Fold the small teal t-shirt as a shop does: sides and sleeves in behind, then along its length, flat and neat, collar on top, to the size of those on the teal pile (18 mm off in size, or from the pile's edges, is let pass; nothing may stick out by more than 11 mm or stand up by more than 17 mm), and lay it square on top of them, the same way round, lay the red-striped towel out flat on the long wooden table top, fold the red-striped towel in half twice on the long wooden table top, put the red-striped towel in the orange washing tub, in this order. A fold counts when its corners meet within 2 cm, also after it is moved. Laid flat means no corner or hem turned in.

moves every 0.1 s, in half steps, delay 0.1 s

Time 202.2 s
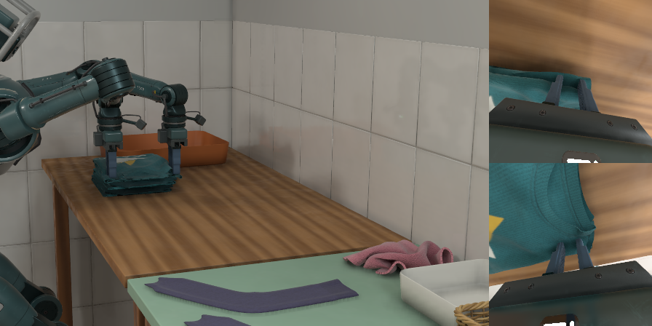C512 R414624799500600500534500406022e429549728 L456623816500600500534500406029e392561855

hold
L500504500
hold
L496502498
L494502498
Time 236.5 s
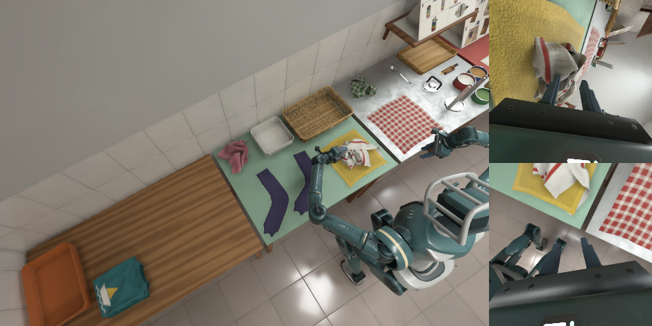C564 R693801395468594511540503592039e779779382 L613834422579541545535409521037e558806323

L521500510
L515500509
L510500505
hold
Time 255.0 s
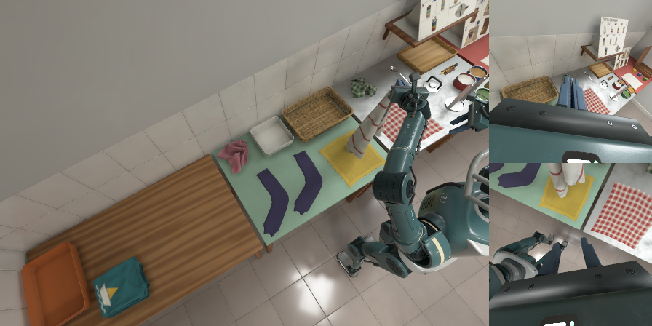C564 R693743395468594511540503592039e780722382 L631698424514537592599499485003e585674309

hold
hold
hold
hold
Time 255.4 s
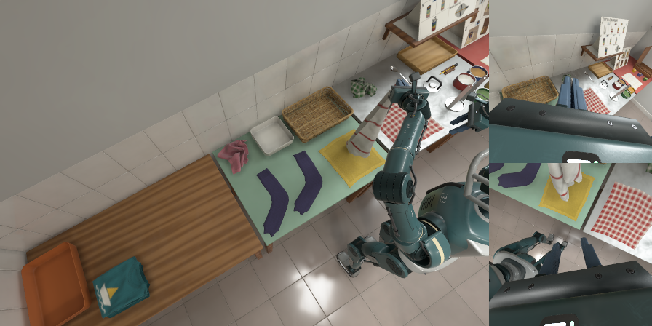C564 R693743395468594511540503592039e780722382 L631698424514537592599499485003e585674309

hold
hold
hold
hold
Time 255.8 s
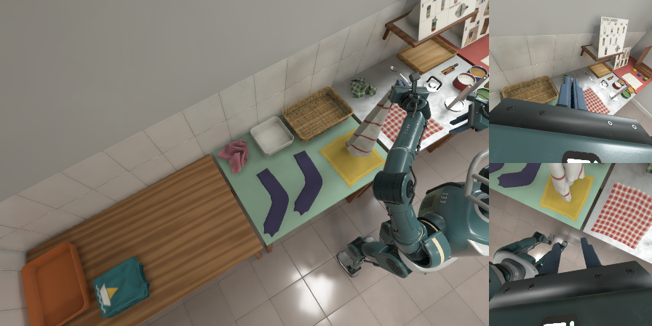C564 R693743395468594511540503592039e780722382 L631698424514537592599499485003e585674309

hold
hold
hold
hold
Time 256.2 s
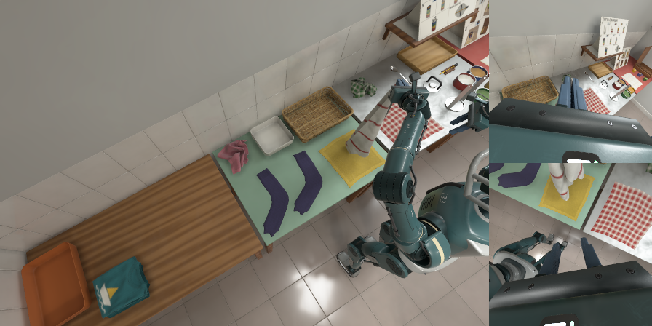C564 R693743395468594511540503592039e780722382 L631698424514537592599499485003e585674309

hold
hold
hold
hold
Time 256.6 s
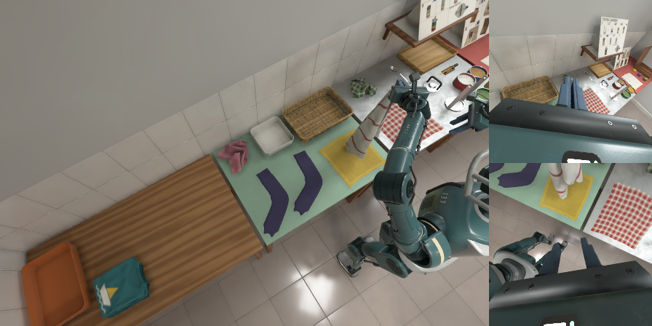C564 R693743395468594511540503592039e780722382 L631698424514537592599499485003e585674309

hold
hold
hold
hold
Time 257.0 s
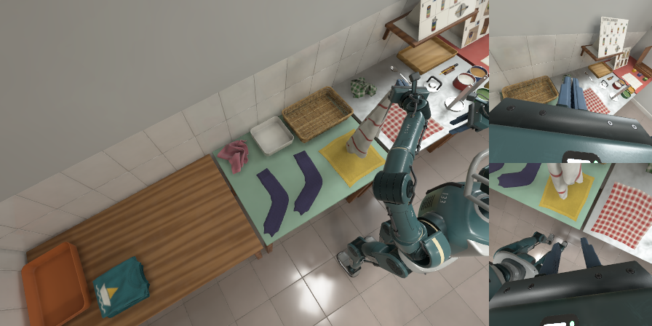C564 R693743395468594511540503592039e780722382 L631698424514537592599499485003e585674309

hold
hold
hold
hold
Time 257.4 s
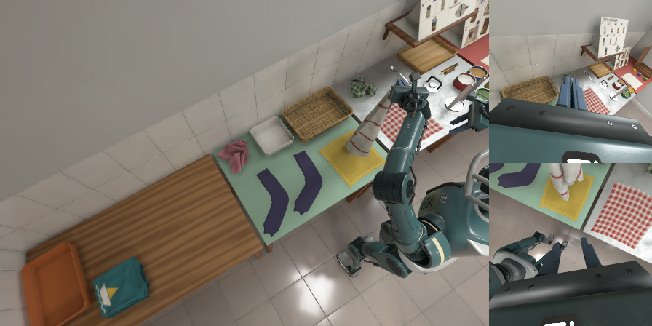C564 R693743395468594511540503592039e780722382 L631698424514537592599499485003e585674309

hold
hold
hold
hold
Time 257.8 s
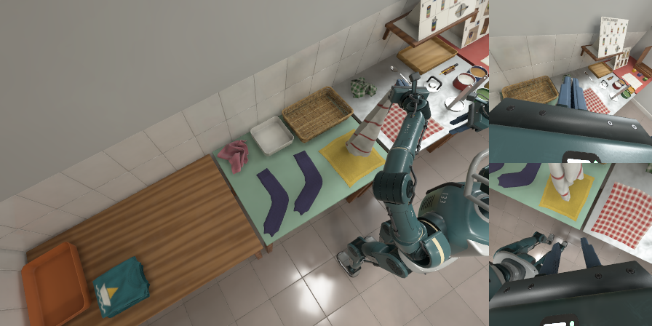C564 R693743395468594511540503592039e780722382 L631698424514537592599499485003e585674309

hold
hold
hold
hold
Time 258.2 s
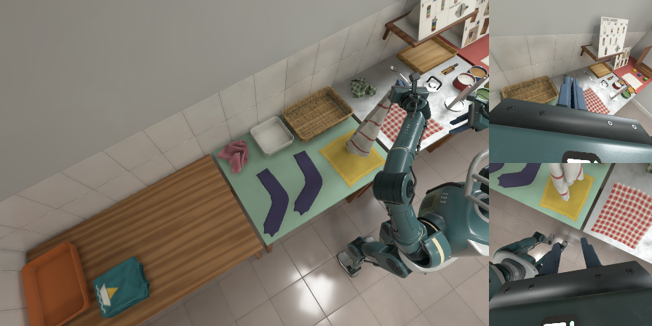C564 R693743395468594511540503592039e780722382 L631698424514537592599499485003e585674309

hold
hold
hold
hold
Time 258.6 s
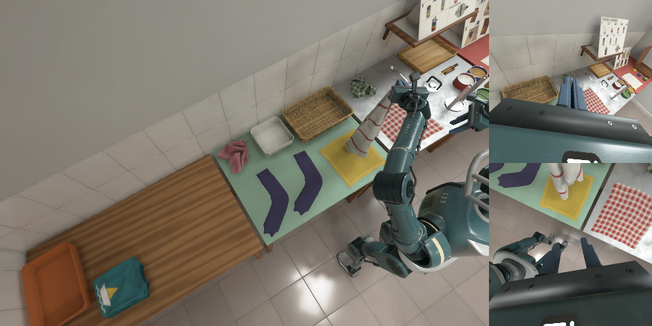C564 R693743395468594511540503592039e780722382 L631698424514537592599499485003e585674309

hold
hold
hold
hold
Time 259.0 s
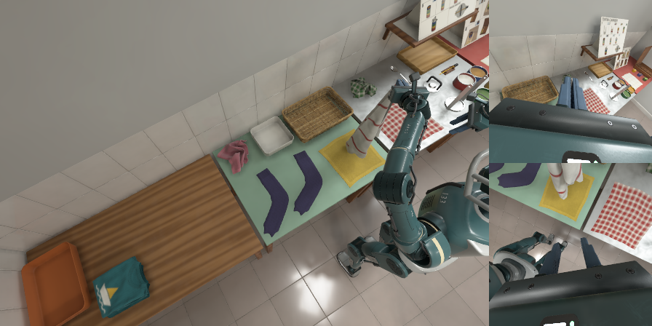C564 R693743395468594511540503592039e780722382 L631698424514537592599499485003e585674309

hold
hold
hold
hold
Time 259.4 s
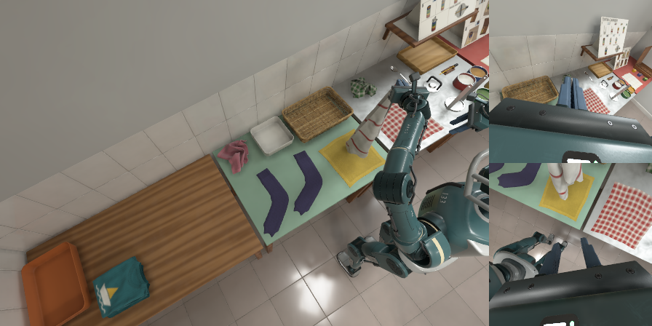C564 R693743395468594511540503592039e780722382 L631698424514537592599499485003e585674309

hold
hold
hold
hold
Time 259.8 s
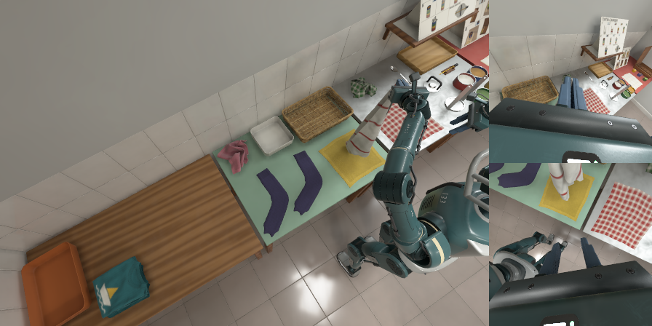C564 R693743395468594511540503592039e780722382 L631698424514537592599499485003e585674309

hold
hold
hold
R500500500498506502500 L500494500
R500502500496512502500 L500490500
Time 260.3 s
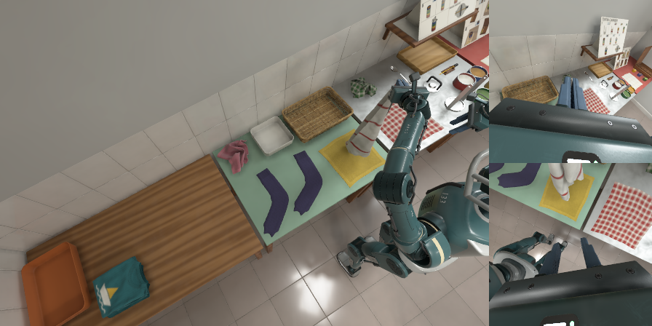C564 R693743395468594511540503592039e780722382 L631698424514537592599499485003e585674309

R500504500494516503500 L500488500
R500504500494516503500 L500488500
R500504500494516503500 L498486502502500500500
R500504500494518503500 L498484502
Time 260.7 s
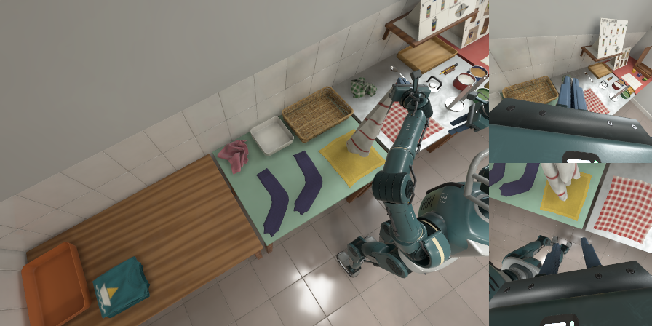C564 R693744395467594511550507586039e780722382 L630695424514537592599499485003e585674309

R500504500494520505500 L498484500
R500504500494520505500 L498484500
R500506500492522505500 L498484500
R500506500492522505500 L496482500502500500500
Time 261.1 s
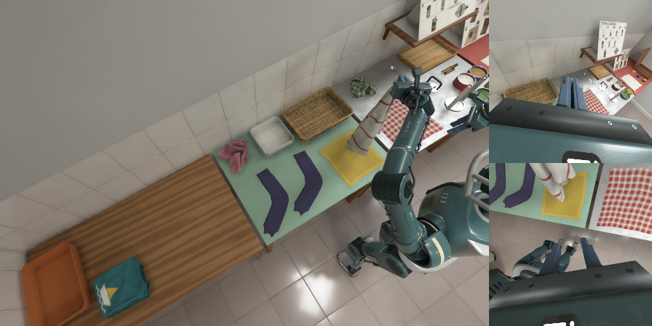C564 R693745395465593511561514578039e781723381 L630692424514537592599499485003e584674309

R500506502492524505500 L496482500
R500506502492524505500 L496482500
R500508500490526505500 L496484502
R500508500490526505500 L496484502502500500500
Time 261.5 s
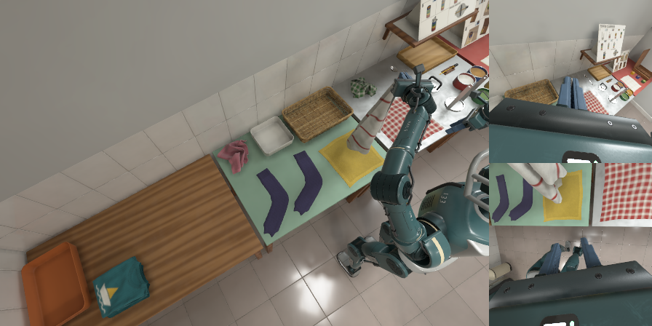C564 R693746395463592511573521565039e782725380 L629688424514536592599500485003e584675309

R498508500490526505500 L494484501
R498508500489528507500 L494484499
R500508502489528507500 L492486501
R500508502489530507500 L492486501502500500500e502498496
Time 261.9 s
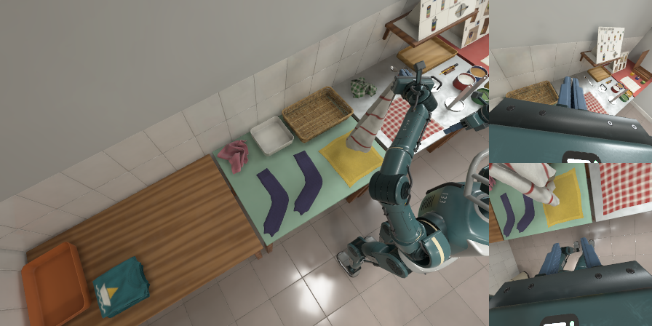C564 R693748395462592512583529547039e783726379 L628685424514535593599500485003e583675309

R500510502489530507500 L494488501
R498510500489530507500 L494490499
R498510500485528507500 L492494499
R498510502481528510500 L490494501502500500500
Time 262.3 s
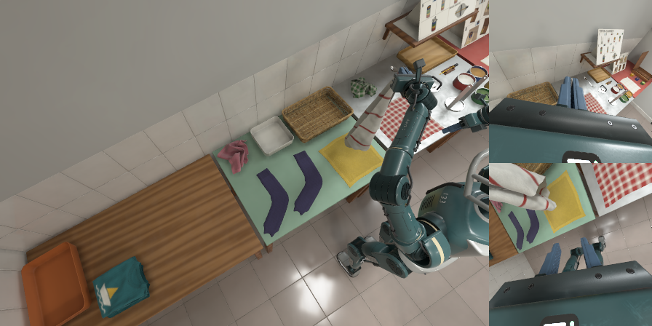C564 R693750395460591513590536525039e784728378 L626683424514534593599500485003e583675308

R498512502479528512500 L488494501
R500512502479528512500 L488496499
R498512502477528512500 L486496499502500500500
R496512502477528512500 L486496499
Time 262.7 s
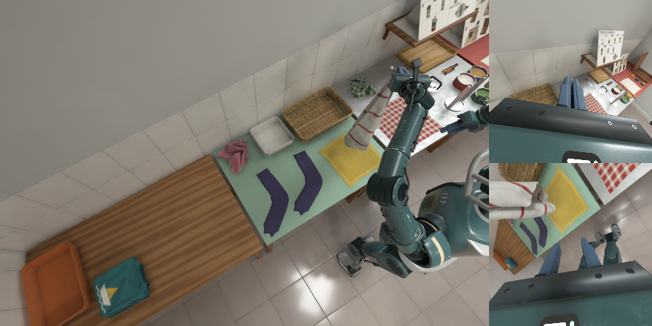C564 R693752396454589508589546500039e786730376 L624682424514534593599500485003e581676308

R496514502477528514500 L484496499
R496514502477528514500 L482496498
R496512502477526512500 L482496497502500500500
R494514501477526512500 L480496496
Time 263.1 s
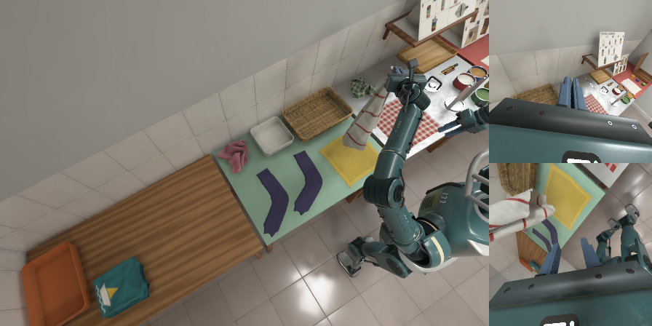C564 R692755396447585503581552474039e788733373 L620681424514533593599500485003e579677307

R494514501477528514500 L478498498
R494514501477528514500 L476496498
R494514503479528512500 L478496496502500500500e491502489
R494516503479528512500 L476498496
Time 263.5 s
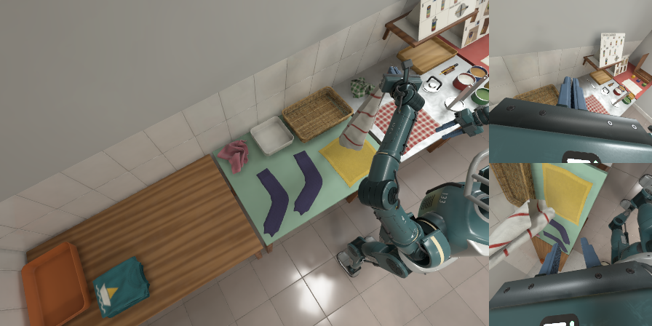C564 R690758397439579501568553450039e790735369 L616680423514532594599501485003e576679306

R494516501479526512500 L476498496
R494514501479526512500 L474498496502500498500
R492514503477526512500 L472498496
R492516503477526512500 L472498496
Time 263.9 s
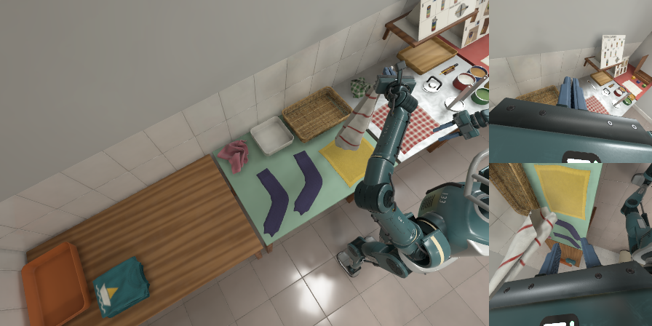C564 R689761397433574501552549430039e792737366 L611680422514531594599500485003e574680304

R492516501479526512500 L474496496
R492514501481526512500e507514485 L472498496e490506497
R492514503481524512500 L472498496502500500500
R492514503481524510500 L472498496
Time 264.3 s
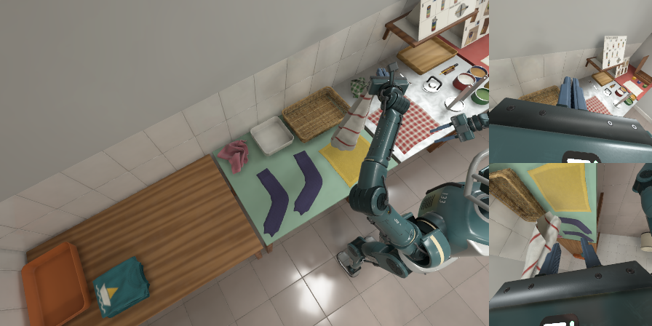C564 R687765398427568504533540415039e794739363 L605680422514530594599500485003e570682303

R492516501481524510500 L472500496
R492516501481522510500 L474500494
R494514503483520511500 L474498494502500500500
R494514503483520509500 L474498496
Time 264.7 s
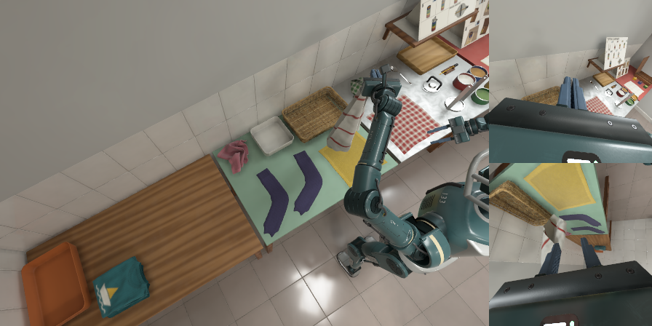C564 R685768398422563507515529406039e795740360 L599679420514530595599500486003e567684301

R492514503483520509500 L474500496
R492514501483520509500 L474500496
R494512501485520509500 L474498496502500500500
R494512501485518509500 L476498496
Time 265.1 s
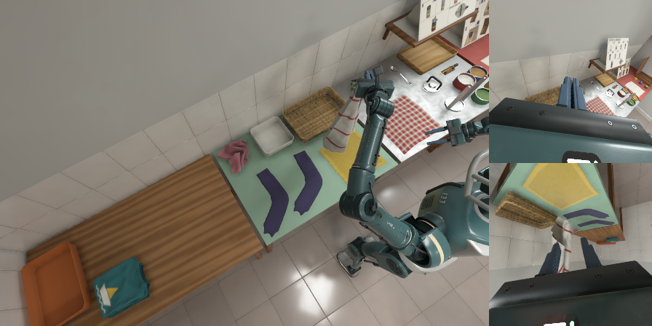C564 R684771399420559512499518402039e795740359 L594679420514529595599501485003e564687300

R494512501487516507500 L476500496e493504491
R492512501487516507500 L478500496
R494510501487514507500 L480498496
R494510501487514507500 L480500496
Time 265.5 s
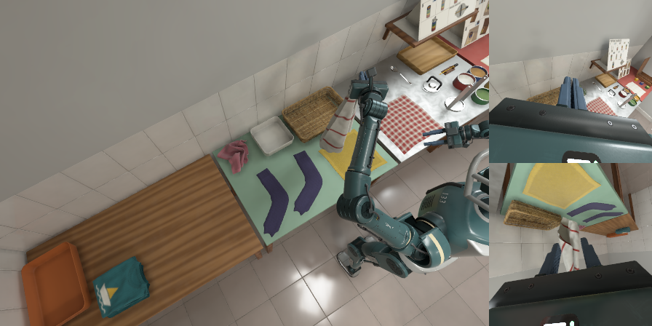C564 R682773399418555516486508401039e795740359 L589679419514528595599501485003e563688299

R496510504489514507500 L480502496
R494508501492512505500 L484500497502500498500
L490498499
R500502500
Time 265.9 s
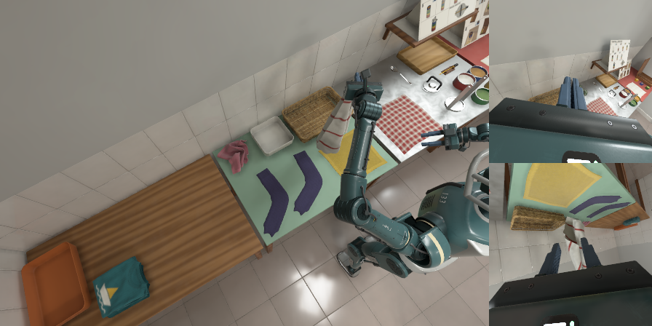C564 R681775399417553519477500403039e795740359 L585679418514527595599500486003e561691298

R502502500500500500500 L500500500
hold
hold
hold
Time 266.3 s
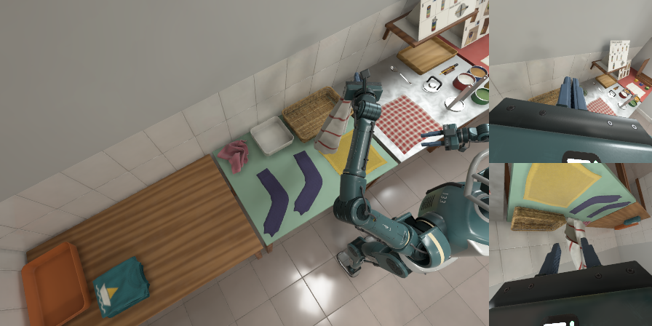C564 R681775399417553519477500403039e795740359 L585679418514527595599500486003e560691298

hold
hold
hold
hold
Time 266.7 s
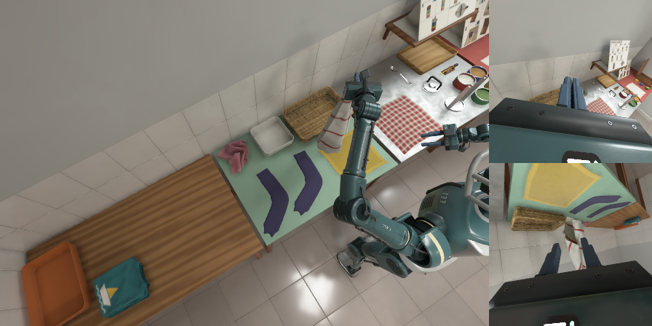C564 R681775399417553519477500403039e795740359 L585679418514527595599500486003e560691298

hold
hold
hold
hold
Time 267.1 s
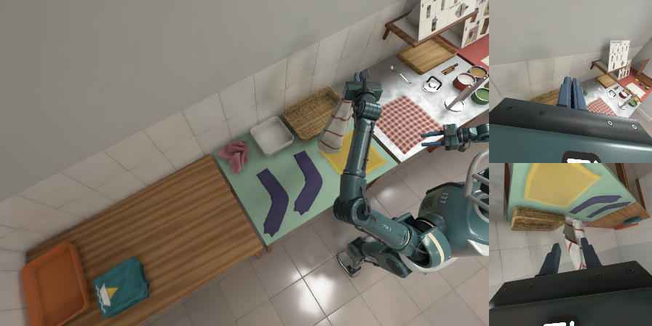C564 R681775399417553519477500403039e795740359 L585679418514527595599500486003e560691298

hold
hold
hold
hold
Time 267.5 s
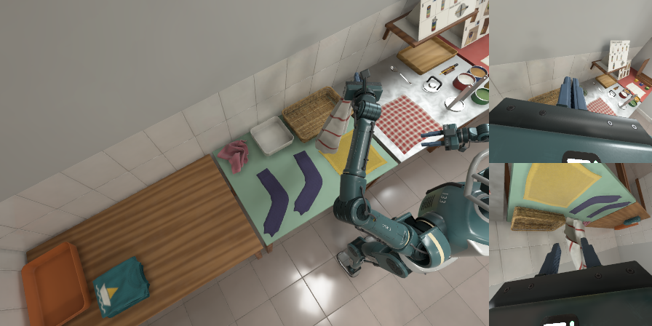C564 R681775399417553519477500403039e795740359 L585679418514527595599500486003e560691298

hold
hold
hold
hold
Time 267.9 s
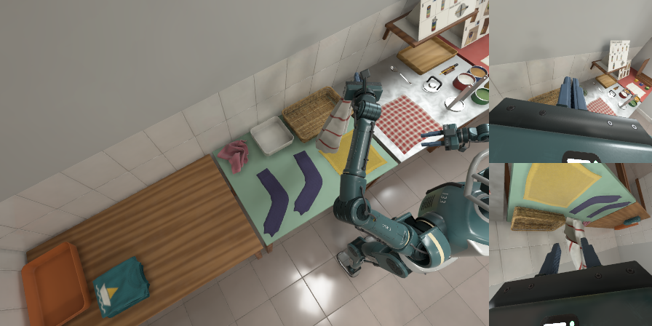C564 R681775399417553519477500403039e795740359 L585679418514527595599500486003e560691298

hold
hold
hold
hold
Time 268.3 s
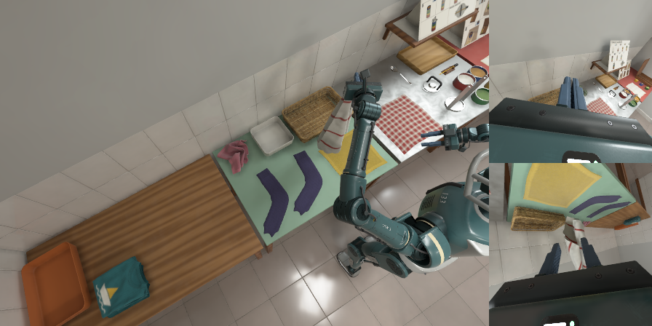C564 R681775399417553519477500403039e795740359 L585679418514527595599500486003e560691298

hold
hold
hold
hold
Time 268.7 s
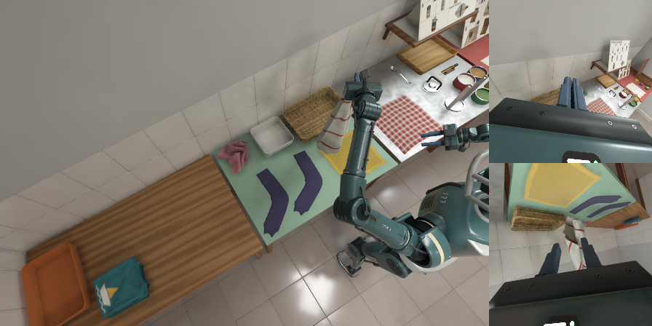C564 R681775399417553519477500403039e795740359 L585679418514527595599500486003e560691298

hold
hold
hold
hold
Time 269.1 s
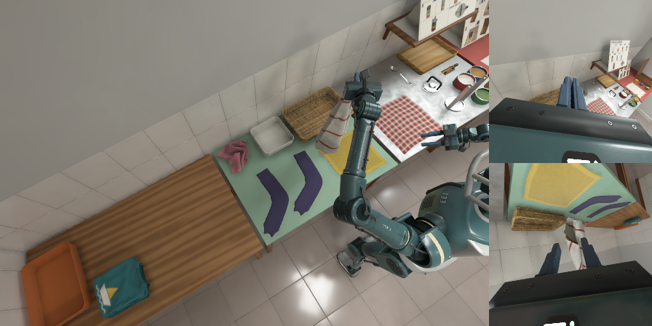C564 R681775399417553519477500403039e795740359 L585679418514527595599500486003e560691298

hold
hold
hold
B500502500
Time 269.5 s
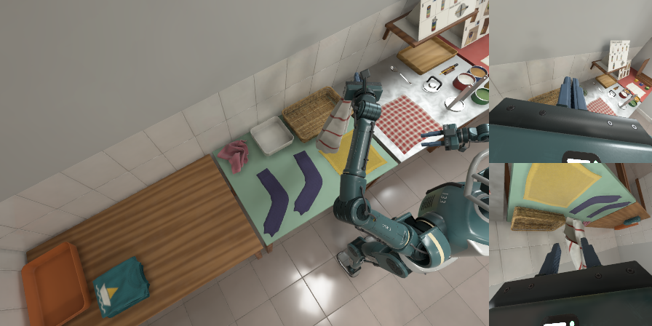C564 R681775399417553519477500403039e795740359 L585679418514527595599500486003e560691298

B500504500
B501506500
B501507500
B501508500
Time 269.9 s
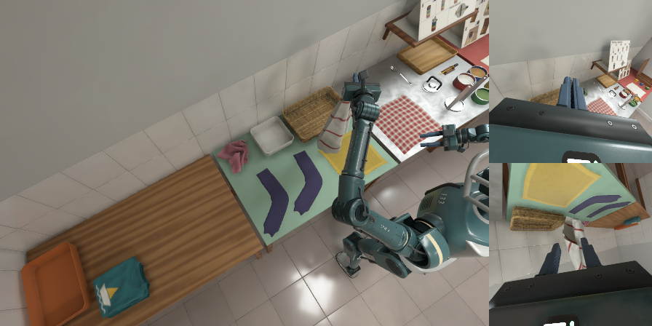C564 R679775399417553519477500403039e794740358 L583679417514527595599500486003e559691297

B500510500
B501511501
B501513501
B501514500
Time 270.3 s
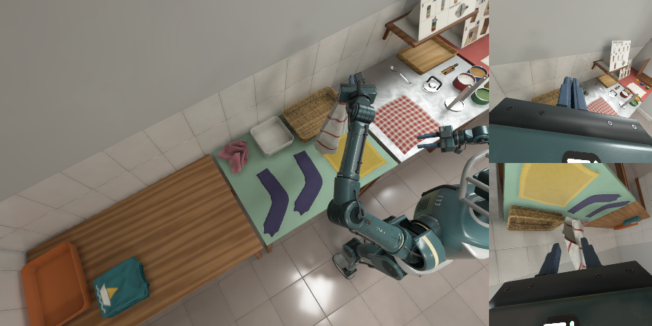C564 R675775397417553519477500403039e790740357 L579679416514527595599500486003e555691296

B501516500
B502517500
B502519501
B502520500
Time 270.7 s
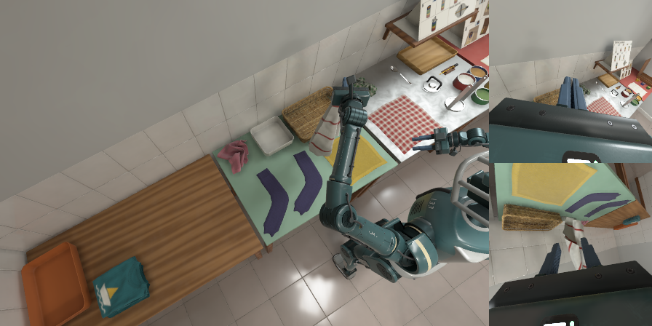C564 R669775394417553519477500403039e784740354 L573679413514527595599500486003e549691293

L500500500 B502522500
B502523500
B502524501
B502525501
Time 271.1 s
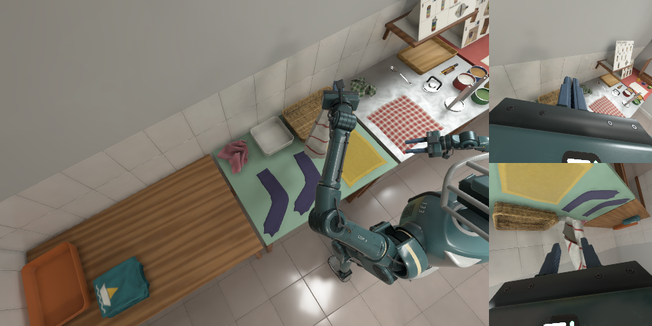C564 R660775391417553519478500403039e775740351 L564679410514527595599500486003e541691290

B502526501
B502528501
B502529501
B503530500
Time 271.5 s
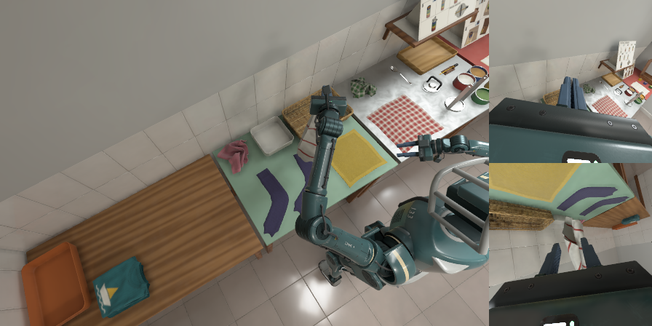C564 R649775386417553519478500402039e765740347 L553679405513527595599500486003e531691285

B503531500
B503532501
B502533501
B503534501
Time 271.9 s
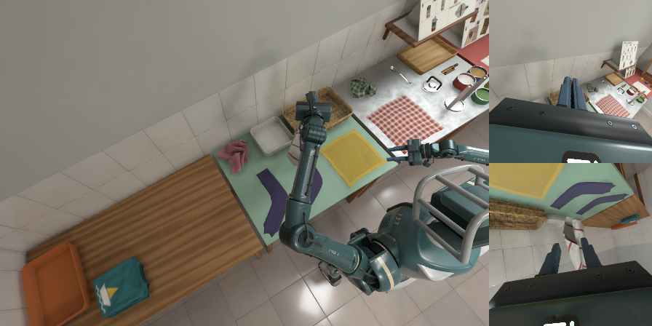C564 R637775381417553519478500402039e753740342 L540679400513527595599500486003e519691280

B503535501
B503536501
B503537500
B503537500
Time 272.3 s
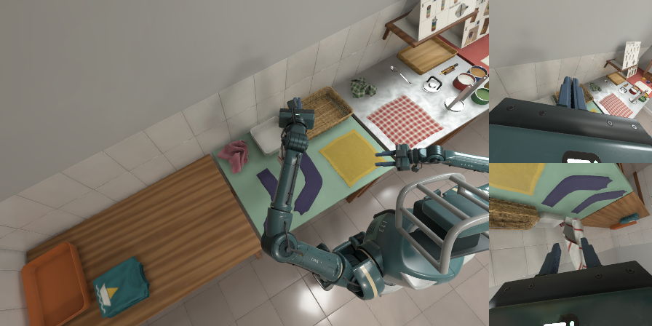C564 R623775376417553519478500402039e739740337 L526679394513527595599500487003e505691274

B503538501
B503539501
B504540501
B504540501
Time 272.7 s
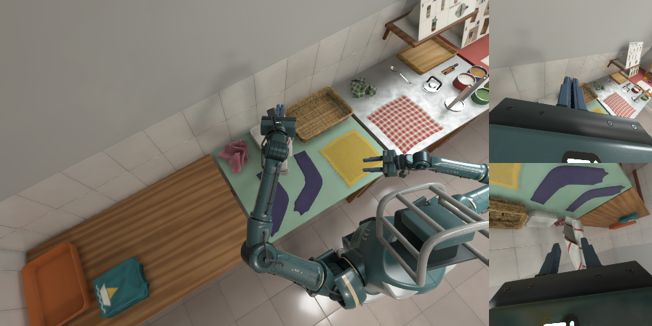C564 R608775369417553518478500402039e724740331 L511679387513527595599500487003e490691267

B503540501
B503540501
B503541501
B504541501
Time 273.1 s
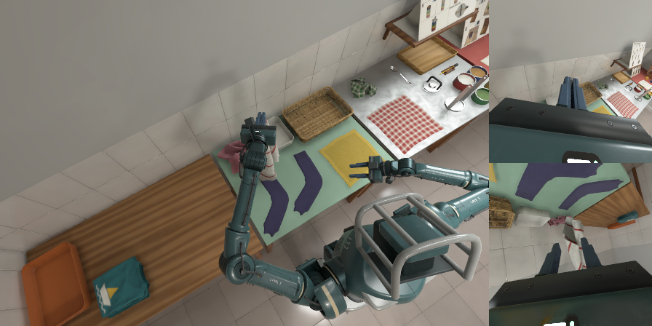C564 R591775362417553518479500402039e708740324 L495679380512527595599500487003e474691260

B504542501
B504542501
B503543501
B503543501
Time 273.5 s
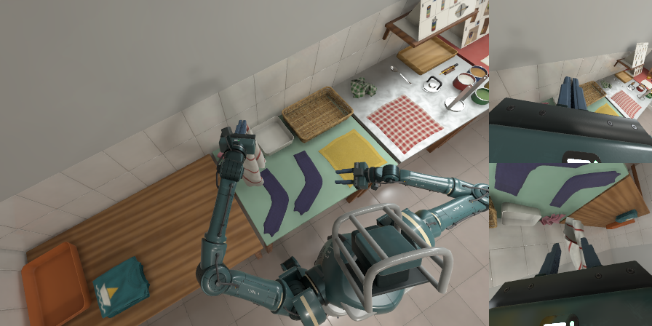C564 R575775356417553518479500402039e691740318 L478679373512527595599500487003e458691253

B504543501
B504542501
B504542501
B503542500
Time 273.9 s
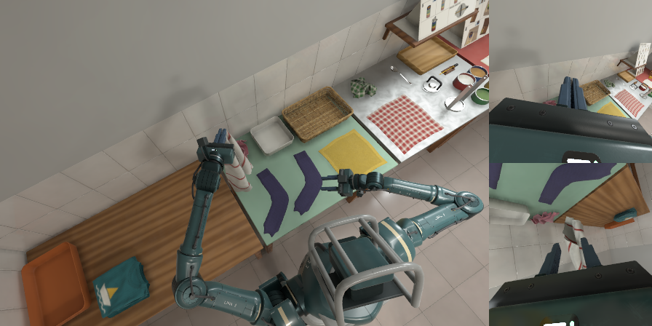C564 R557775349417553518479500402039e674740311 L461679366512527595599500488003e441691245

B503542500
R500500500 B504542501
B504542501
B504541501
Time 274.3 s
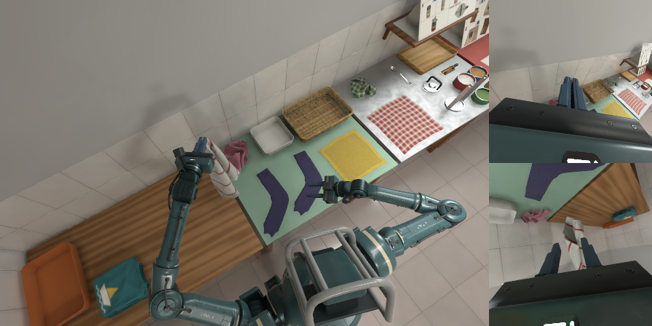C564 R541775341417553518479500402039e658740304 L444679358512527596599500488003e425691238

B503541501
B503540501
B503540501
B504540501
